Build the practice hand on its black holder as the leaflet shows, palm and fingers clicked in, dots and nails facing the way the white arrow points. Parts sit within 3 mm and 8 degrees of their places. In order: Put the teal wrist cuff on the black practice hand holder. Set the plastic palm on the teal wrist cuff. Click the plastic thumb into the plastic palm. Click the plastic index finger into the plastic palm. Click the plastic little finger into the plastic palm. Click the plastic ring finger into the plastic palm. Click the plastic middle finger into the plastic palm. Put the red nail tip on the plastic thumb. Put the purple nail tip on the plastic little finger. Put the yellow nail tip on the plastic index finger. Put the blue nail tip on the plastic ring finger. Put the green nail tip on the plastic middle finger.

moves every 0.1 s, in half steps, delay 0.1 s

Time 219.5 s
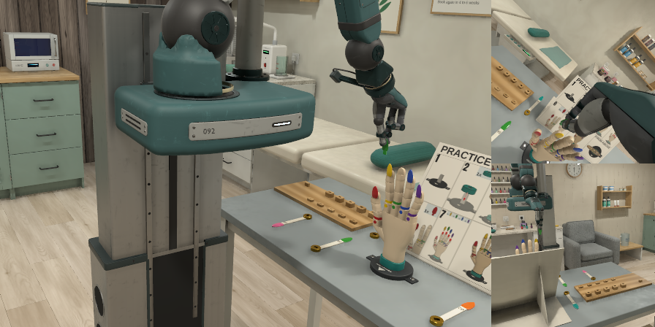C518 R588573521504600503583495556000t516537625i517551625m506544568e528444478

hold
hold
hold
hold
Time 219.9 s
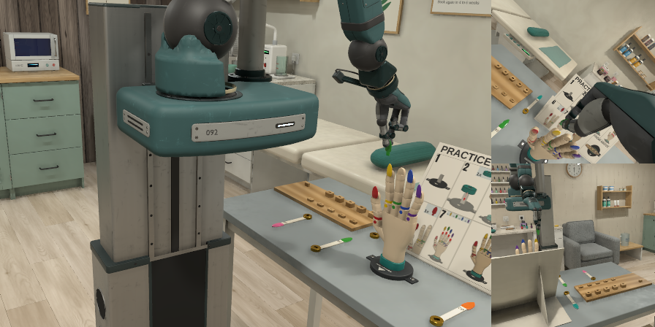C518 R588573520504600503583495556000t516537625i517551625m506544568e529444475

hold
hold
hold
R507506487500504500500
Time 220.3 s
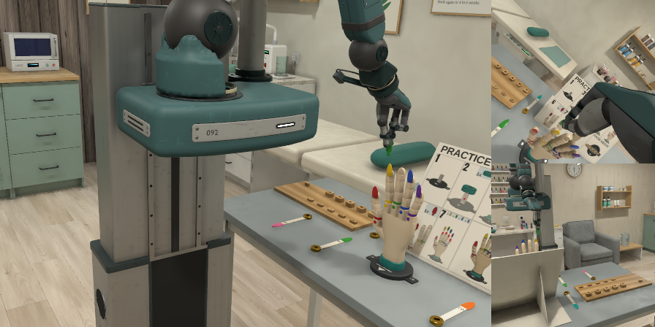C518 R588573520504600503583495556000t516537625i517551625m506544568e529444475

R514514475502510502500
R517516471502512502500
R517516469502510502500
R515516469500510502500
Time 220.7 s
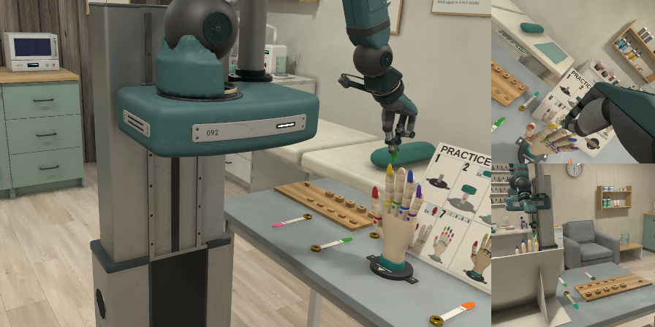C518 R591576515503600504586495550000t516537625i517551625m506544568e532446474

R515514471500510502500
R512508483
hold
R500500498
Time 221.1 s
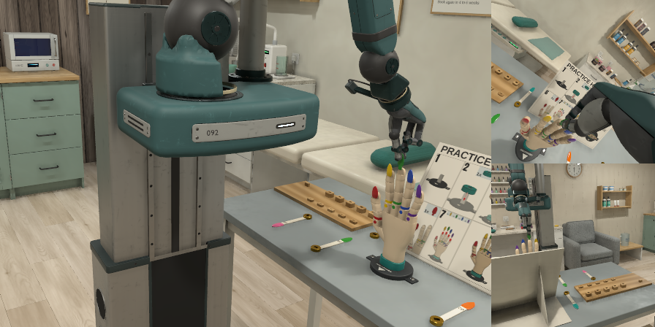C518 R594578510502600504589496546000t516537625i517551625m506544568e535447473

hold
hold
hold
hold
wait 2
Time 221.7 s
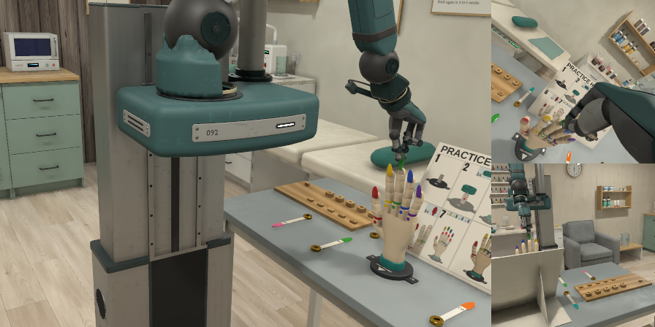C518 R593578510502600504589496546000t516537625i517551625m506544568e535447473

R502506502502502500500
R502514502
R502516502
R500514502
R498508500
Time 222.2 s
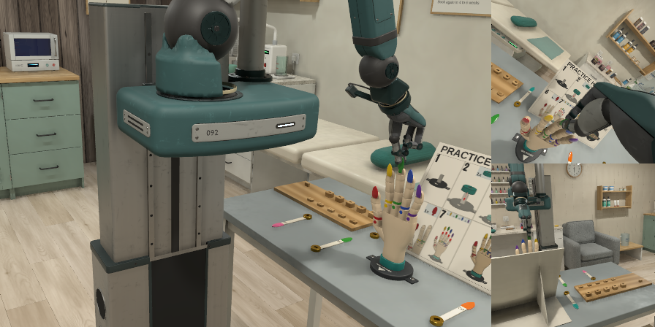C518 R594581511502600505589496545000t516537625i517551625m506544568e537449474

hold
hold
hold
R500506500
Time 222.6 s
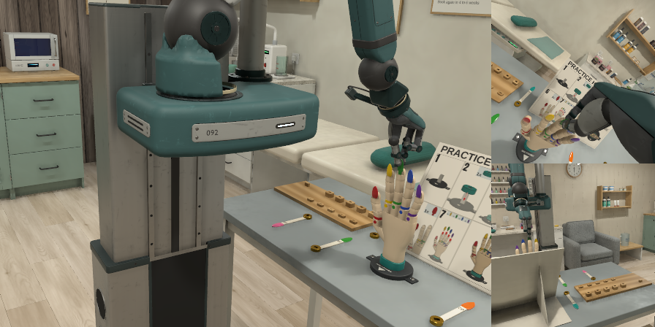C518 R594582511502600505589496545000t516537625i517551625m506544568e537450474

R500510500
hold
R498502500
R498500500
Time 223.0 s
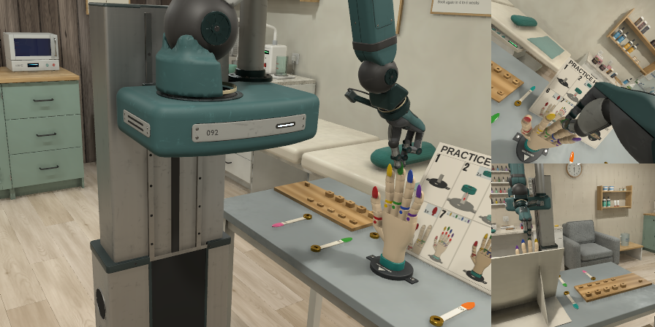C518 R594583511502600505589496545000t516537625i517551625m506544568e538451475

hold
Rt501504499
Rt500501500
Rt500499500i500501500
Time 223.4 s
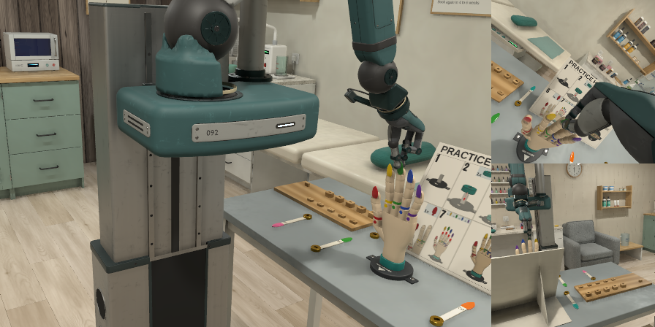C518 R594583511502600505589496545000t516537625i517551625m506544568e538451475

Rt500497500i499504501
Rt500495500i499506502
Rt500484499i498523500m500500503
Rt500478499i499530499m500500504
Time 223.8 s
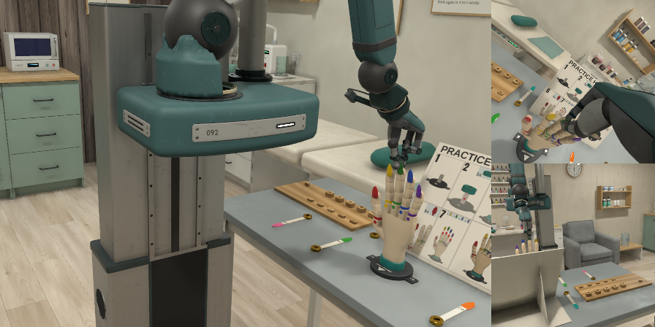C518 R594583511502600505589496545000t515533625i516552626m506544568e538451475

Rt500486500i499522499m500500502
Rt500495500i500508499m500500502
Rm500500503
hold
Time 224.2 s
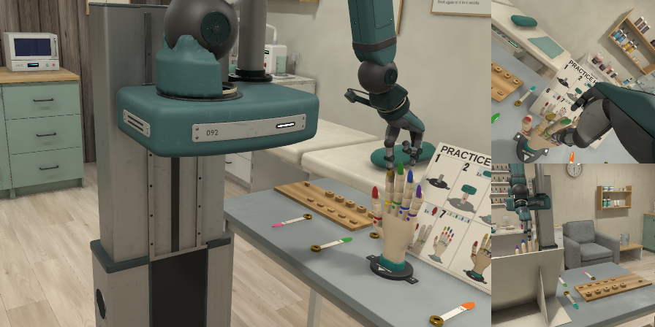C518 R594583511502600505589496545031t515515624i515579626m506543572e538451475

hold
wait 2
R500496500
R498472498500500498500
R494448495503498494500
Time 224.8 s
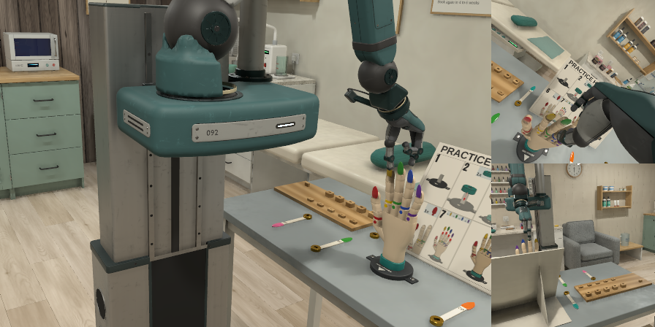C518 R594583511502600505589496545029t515516624i515577625m506543574e538451475

R481448490505498486500
R465464483510498479500
R460478478513498473500
R460484478513498471500
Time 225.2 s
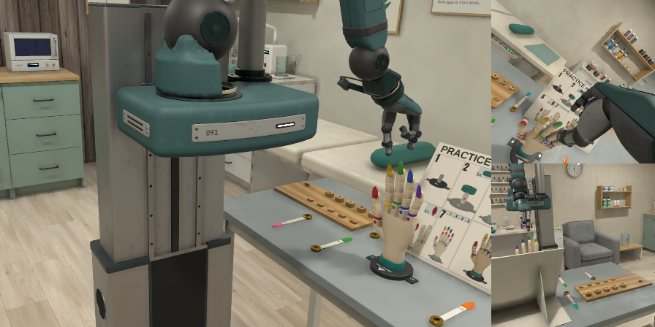C518 R590573509512599509588485546029t515516624i515577625m506543574e531444471

R460484478508498481500
R462486478501498492500
R467488483496498504500
R479490488491498511500
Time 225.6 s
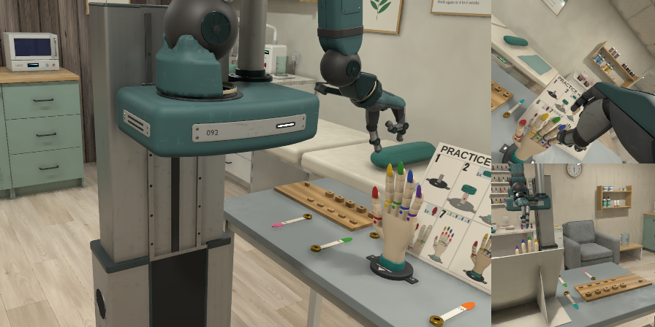C518 R582569504525596515584471546029t515516624i515577625m506543574e528442470

R488494495493498509500
hold
R500500500500500502500
hold
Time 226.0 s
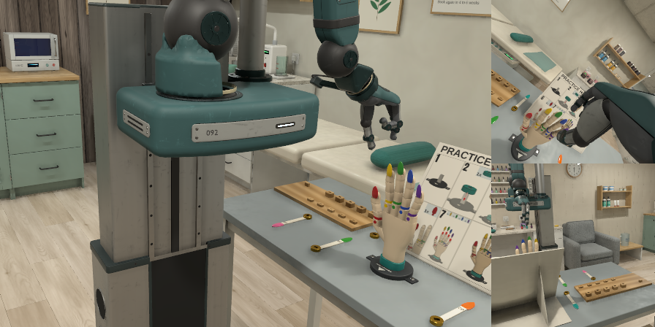C518 R579568503520597511585477548029t515516624i515577625m506543574e524439468

hold
hold
hold
hold
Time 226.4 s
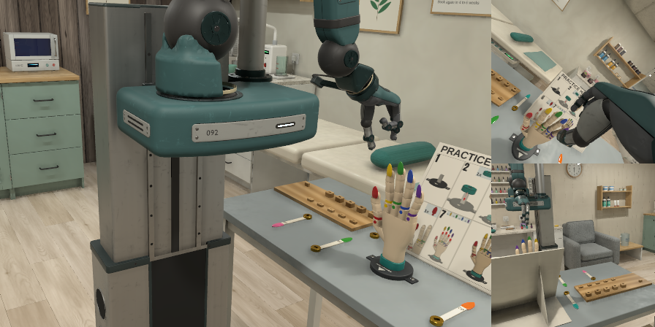C518 R579568503520597511585477548029t515516624i515577625m506543574e524439467

hold
hold
hold
hold
